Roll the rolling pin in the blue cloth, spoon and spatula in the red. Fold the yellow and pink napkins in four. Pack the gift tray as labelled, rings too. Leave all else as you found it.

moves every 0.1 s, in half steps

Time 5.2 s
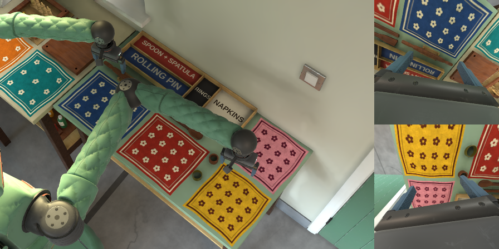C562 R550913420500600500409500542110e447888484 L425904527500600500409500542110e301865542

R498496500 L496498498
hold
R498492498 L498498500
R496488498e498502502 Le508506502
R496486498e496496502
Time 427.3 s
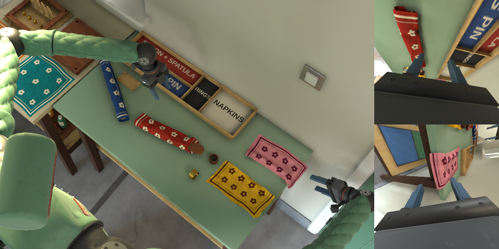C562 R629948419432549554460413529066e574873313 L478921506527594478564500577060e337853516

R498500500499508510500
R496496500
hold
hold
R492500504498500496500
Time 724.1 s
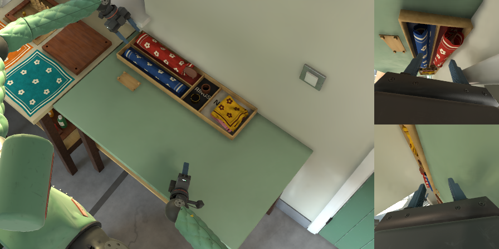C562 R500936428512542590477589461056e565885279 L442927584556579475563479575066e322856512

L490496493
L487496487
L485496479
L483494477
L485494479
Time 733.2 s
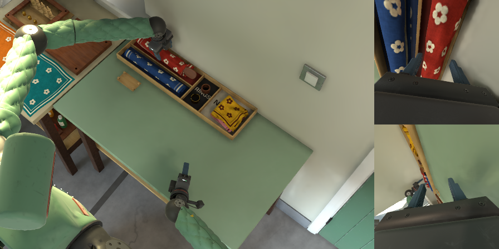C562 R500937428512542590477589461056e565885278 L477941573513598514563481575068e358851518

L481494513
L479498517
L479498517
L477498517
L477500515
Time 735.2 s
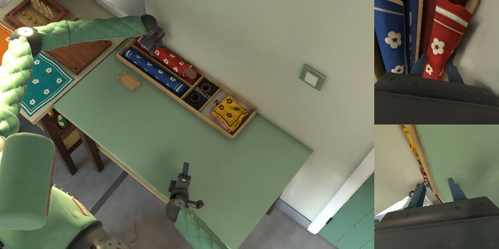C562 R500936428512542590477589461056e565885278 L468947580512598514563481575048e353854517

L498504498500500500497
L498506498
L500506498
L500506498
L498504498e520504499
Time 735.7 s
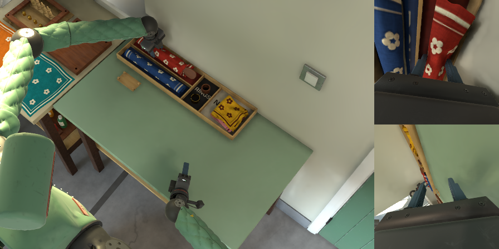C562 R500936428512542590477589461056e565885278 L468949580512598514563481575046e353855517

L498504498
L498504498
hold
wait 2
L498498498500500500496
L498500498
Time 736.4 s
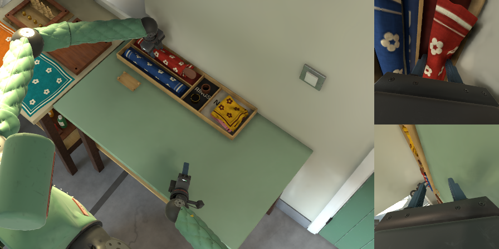C562 R500936428512542590477589461056e565885279 L468950580513598515563481575046e354855517

hold
hold
L498500498500500500497
hold
L498500498500500500496
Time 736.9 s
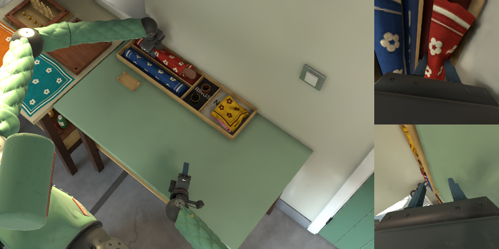C562 R500936428512542590477589461056e565885279 L468950580513598515563480575037e353855517

hold
L498502498498500500497
hold
L498502496500500502496
hold
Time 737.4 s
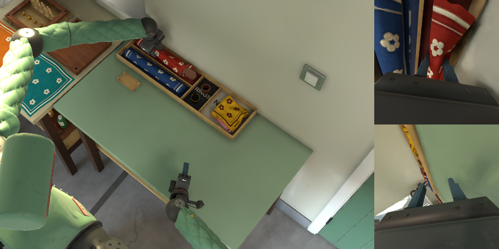C562 R500937428512542590477589461056e565885279 L468951580513598515562481576032e354855517

L498500498500500500497
hold
hold
hold
L498500498500500502496
hold
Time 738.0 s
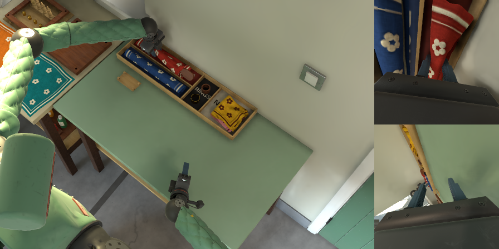C562 R500936428512542590477589461056e565885279 L468951580513598515562481576028e354855517

L500498498500500500496
hold
L498498498500500500496
hold
hold
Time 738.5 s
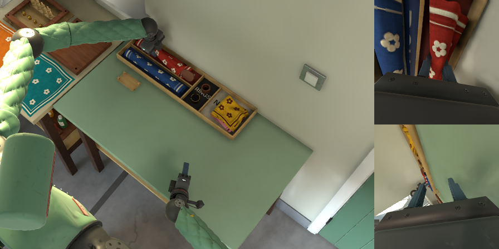C562 R500936428512542590477589461056e565885279 L468951580512598514562481576026e354855517

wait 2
L498492498
L500488498
L500486498500498500500
L500484498500498500506
L500478498
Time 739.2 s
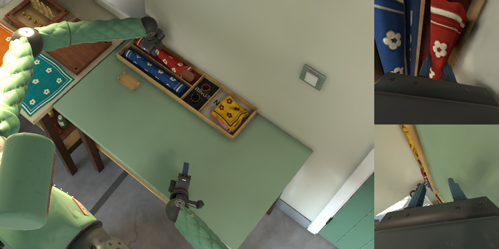C562 R500936428512542590477589461056e565885279 L468949580512598515562481576026e353854517

L500474496500498500500
L502472494
L502470494
L500470494
L500472496
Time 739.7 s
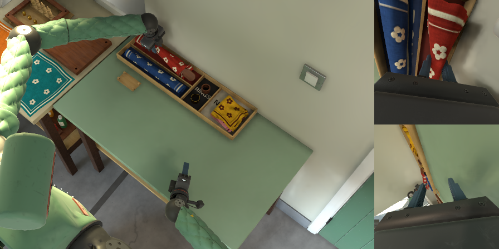C562 R500936428512542590477589461056e565885278 L469942579512598515561481577025e352851518

L500472496500498498506
L500472494
L500472494e516490503
L502472496
hold
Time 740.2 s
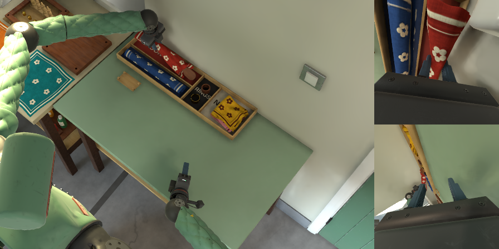C562 R500936428512542590477589461056e565885278 L469936578513598515560480577025e350848519

L498494496
hold
hold
hold
hold
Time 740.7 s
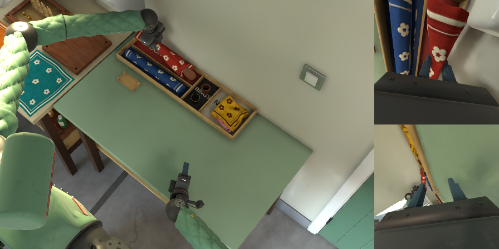C562 R500936428512542590477589461056e565885278 L469935578513598515560481577025e350848519

R505492524494502506500e514494541
R509488553489504509500e520492571
R510486565485504509500
R510484565485504511500
R511484561485506511500
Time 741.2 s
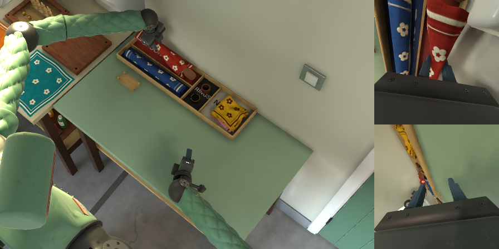C562 R503934442511553584467582453056e569883293 L469936578512598515560481577025e350848519

R511484559485506509500
R509482563485504511500
R511484561485504511500
R511484561485506509500e509476583
R511484559485506509500
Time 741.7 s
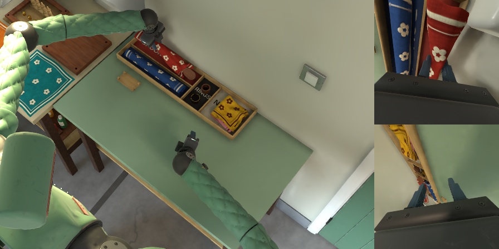C562 R506930460509565575458571444056e572879314 L469935578513598515560481577025e350847519

R511484561485506511500
R511484561485504511500
R511484559485504509500
R509484561485504509497
R504490564487504509500
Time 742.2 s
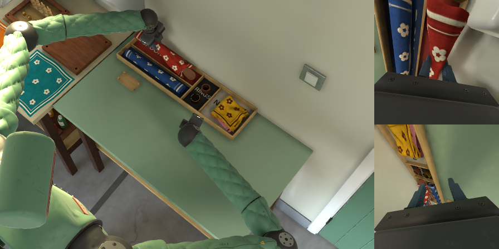C562 R508927478505576565449558437054e572873333 L469935578513598515560481577025e350847519

R502494570488504507500e487482587
R498500572486504505500
R498500574486504503500
R498500574488502503500
R496500574488502505500
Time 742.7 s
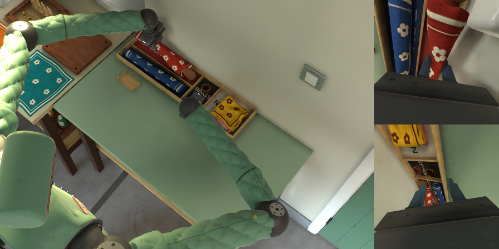C562 R508928499503584555444547432053e567869355 L469936578513598515560481577025e350847519

R496500574486502505500
R498500576486502505500
R496500574488504503500
R496498574488504503500
R496498574488502505500
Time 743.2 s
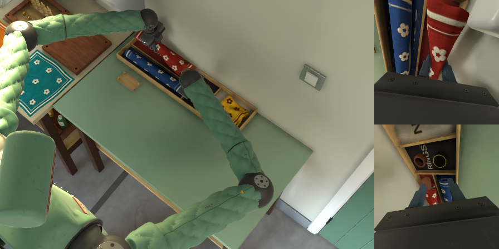C562 R507929520500590543440534427053e556866378 L469935578513598515560481577025e350847519

R498500570488502505500e441492589
R498502568490502503500
R499504560492502502500
R502510544
R504512534
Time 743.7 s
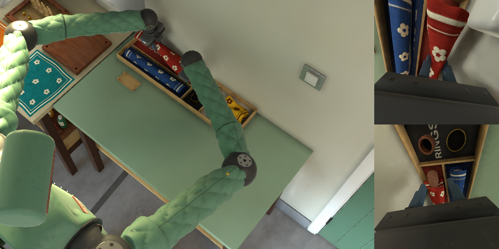C562 R506932537498594535439527426053e544864395 L469936578513598515560481577025e350847519

R504516528
R502514528
R501506516
hold
hold
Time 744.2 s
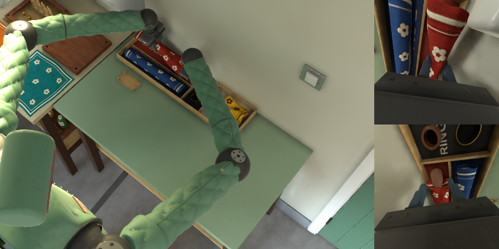C562 R507935542498593536439527426053e539865399 L469935578513598515560481577025e350847519

hold
R500496498
hold
R500502498502500502497
R502508500504498504497
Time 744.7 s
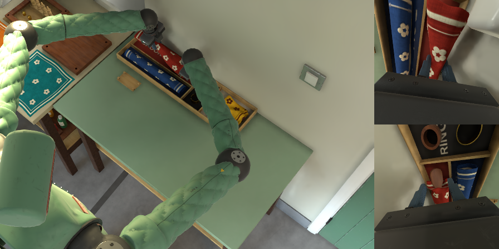C562 R507936542497593537438527426052e539866399 L469935578513598515560481577025e350847519

R504514500506498504500
R504516500508498504500
R502518498508498506500
R502514500506498506500
R502514500506498504500 L500494498
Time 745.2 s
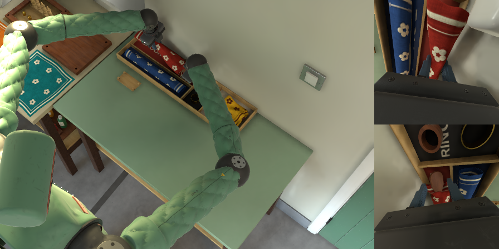C562 R508941543492591542439528426050e539871397 L469935578513598515560481577025e350847519

R502514500506498504500
R502514502
R502510504e475510519
R498510504e475506521
R498510504e473508521
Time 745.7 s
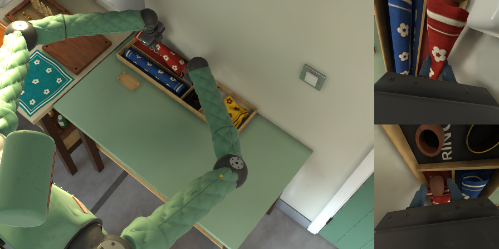C562 R508945545490590543439529426050e538873397 L469935578513598515560481577025e350847519

R498508504e473508519
R498508504
R498510504
R498510504
R500506502502500500500
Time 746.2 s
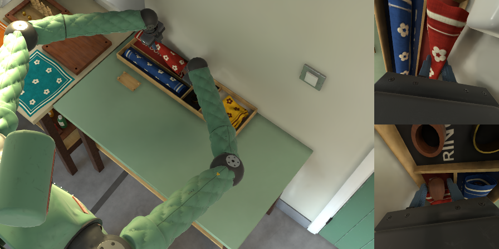C562 R508949547490590543439529426050e535875399 L469935578513598515560481577025e350847519

hold
hold
R498496496
hold
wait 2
R502494496
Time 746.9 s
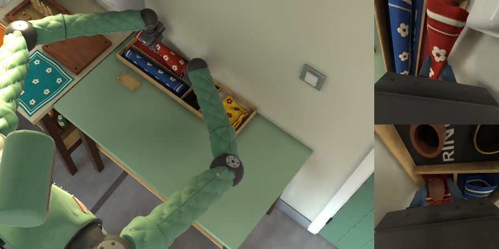C562 R508949547490589544439529427050e535875399 L469935578513598515560481577025e350847519

hold
hold
hold
L498504498
L498512498
L498516498
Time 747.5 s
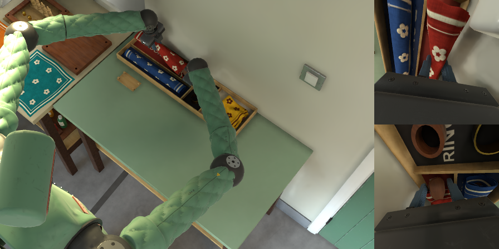C562 R508949546490589544439529427050e535875398 L469937578513598515560481577025e350848518

L498516498
L498516500
L498516500
R500496496 L498514498500502500500
L496516498
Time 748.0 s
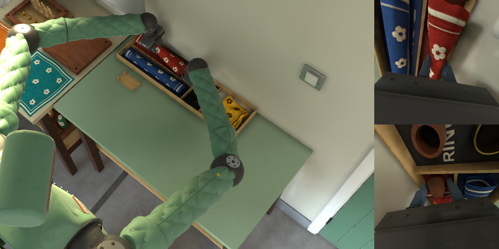C562 R508949546490589544439529427050e535875398 L468943579513598514561481577025e351851518

L496516500
L498516500
L498516500502502502500
L498514498
L498506498
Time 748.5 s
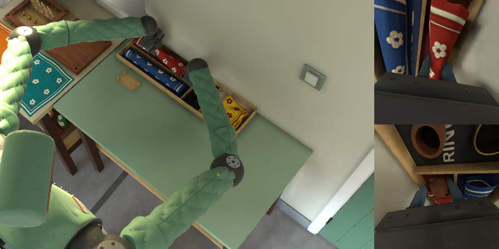C562 R508949546490589544439529427050e535875398 L468948579512598515561481576025e352854517

L500500498500500500500
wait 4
L500496496
hold
L500496496
hold
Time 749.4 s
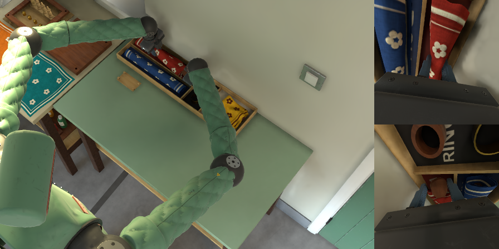C562 R508949546490589544439529427050e535875398 L468949579513598514561481577025e352854517

hold
hold
R498498496496500500497
R498498496492500500500
R496498496490502497500
R496498496490502497500
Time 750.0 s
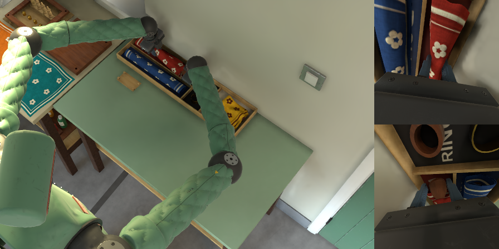C562 R507950546491592539438525425047e533874400 L468949579513598514561481577025e352854517

R496498496490502497500
R498498496492502498500
hold
R500496496498500500497
R500496496498500500460
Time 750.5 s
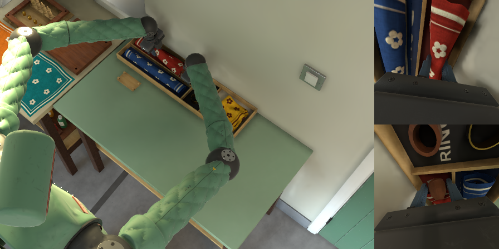C562 R507950546492594534438522425047e531873403 L468949579513598514561481577025e352854517

R500496498500500500460
R500496498500500500460
hold
hold
hold
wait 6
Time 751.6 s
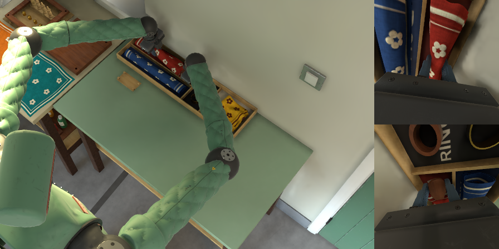C562 R507950546492594534438522425040e531873403 L468949579513598514561481577025e352854517

hold
hold
hold
hold
hold
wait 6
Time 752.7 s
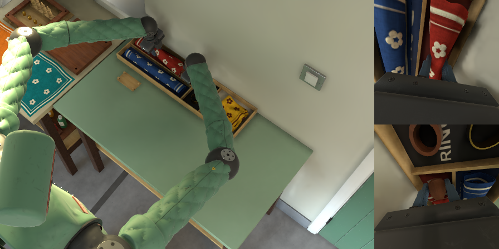C562 R507950546492594534438522425040e531873403 L468949579513598514561481577025e352854517

hold
hold
hold
hold
hold
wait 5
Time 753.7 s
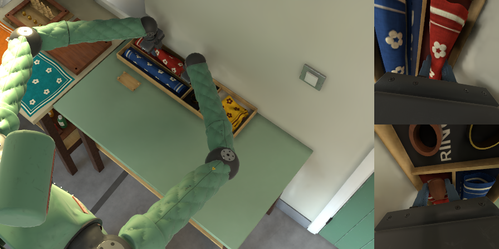C562 R507950546492594534438522425040e531873403 L468949579513598514561481577025e352854517

hold
hold
hold
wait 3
R498488496 L500488496
R498478498 L500478496
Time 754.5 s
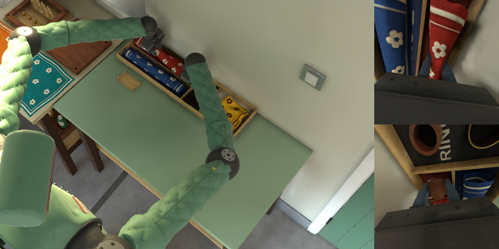C562 R507949546493594534438522425040e531872403 L468948579513598514561481577025e352854517

R500474498 L500474498
R500474496 L498472498e518494501
R500472494502500500500 L498470494
R500468492502500498500 L498466492502500498500
R499466490502500498500 L499464490
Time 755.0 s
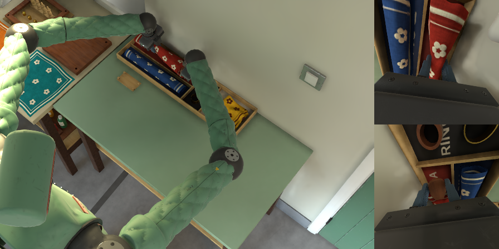C562 R507942545493594535438523425040e534870402 L467941579513598515561480576025e349850518

R499462488504500498500 L499462488504500498500
R501462488504500498500e504486504 L499462488504500498500
R499462488502500498500 L499464488502500498500
R499466482502500496500 L499466482502500498500
R499472474504500496500 L500472472504500498500
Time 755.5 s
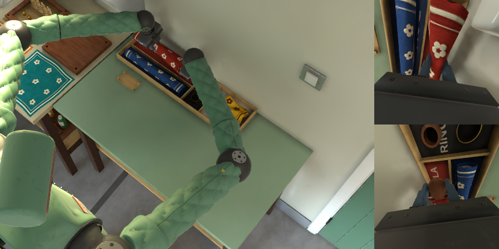C562 R507933542496593538439527426040e540865399 L467932575515597518561476576025e344846518

R500482456504500498500 L500482456504500496500
R501490438504500498500 L499490440e490502497
R500496432504500498500 L498496430504500498500e496500500
R500496432502500498500 L500496430504500498500e494508498
R500498432502500498500 L500498432502500496500e496512498
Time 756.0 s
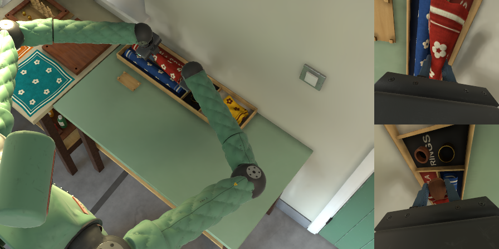C562 R507932525498591541440531427040e551866386 L467930558518596522560472575025e338845518

R500498434504500498500 L500498434502500496500
R498498432504500498500 L500496432504502498500
R500498430502500498500 L498496430504502498500
R500498432502500496500 L498496432502500498500
R500498432502500496500e522502457 L498498432502500498500
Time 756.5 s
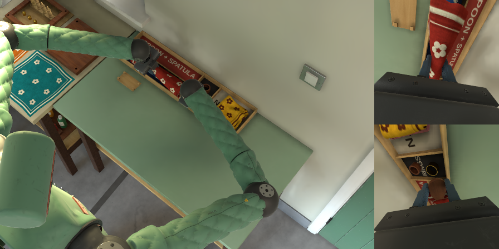C562 R507932507501590544440536428040e560867371 L467930540521595525559468574025e333846517

R500498432504500498500e522502455 L500498430504500498500
R500496432504500498500 L500496432504500498500
R500498432502500498500 L500498432504500498500
R500498432502500496500 L500498432502500496500
R500498432504500496500 L500498430502500496500e510508501
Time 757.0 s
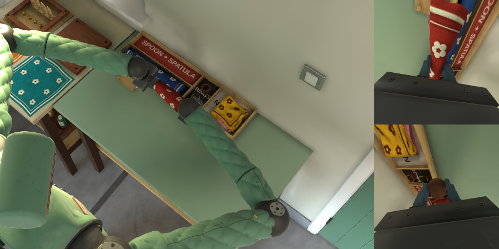C562 R507932489503588547441540429040e567868356 L467931522524593528558463573025e332848516

R500498432 L500496432504500498500
R500498432502500498500 L500496432504500498500
R500498430502500496500 L500498430504500498500
R500498430504500496500 L498498430504500498500
R500498432e513498449 L500496432504502498500
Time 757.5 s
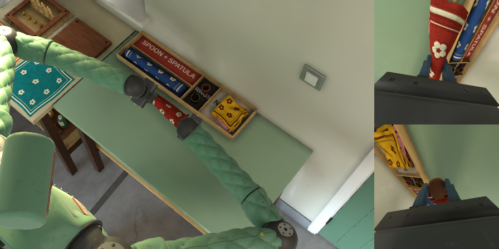C562 R507932470505586550443544431040e572869340 L467930504526591531557459572025e333851516

R500500436502500498500 L500500436504502498500
R499502444502500496500 L499504442502500498500
R498514460504500496500 L498512458502500498500
R499522474 L499520474504500498500
R499526482502500498500 L499526482504500498500
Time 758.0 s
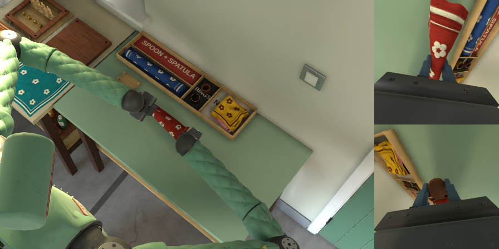C562 R507936459507585552444547432040e574870328 L467934492528590534556456570025e336856516

R499526482502500496500 L499526482502500496500
R499526480 L497524482502500496500
R499524482502500498500 L497524482504500498500e514518497
R497522484502500498500 L497522482504500498500e514514499
R497522486502500498500 L499520484
